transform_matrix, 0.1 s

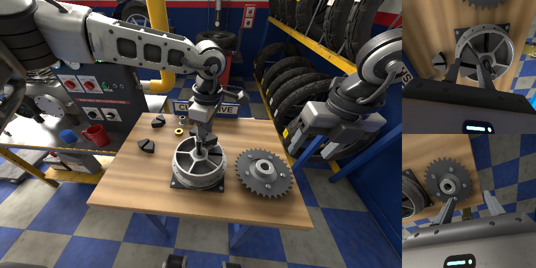R 364 -228 151, 0 0 -100, -6 -100 0, 66. L 428 29 117, -1 1 -100, -95 30 1, 38. Base. Head 6 45. Camera 121 8 427, 70 8 -71, 11 -99 0
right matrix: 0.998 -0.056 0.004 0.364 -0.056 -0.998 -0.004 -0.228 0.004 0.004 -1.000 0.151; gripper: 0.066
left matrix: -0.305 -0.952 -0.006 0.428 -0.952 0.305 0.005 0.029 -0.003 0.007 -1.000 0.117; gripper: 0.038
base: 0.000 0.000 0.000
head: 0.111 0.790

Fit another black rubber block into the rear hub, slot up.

right matrix: 0.998 -0.056 0.004 0.364 -0.056 -0.998 -0.004 -0.227 0.004 0.004 -1.000 0.151
left matrix: -0.301 -0.954 -0.001 0.428 -0.954 0.301 0.002 0.027 -0.002 0.002 -1.000 0.113; gripper: 0.027
head: 0.108 0.790
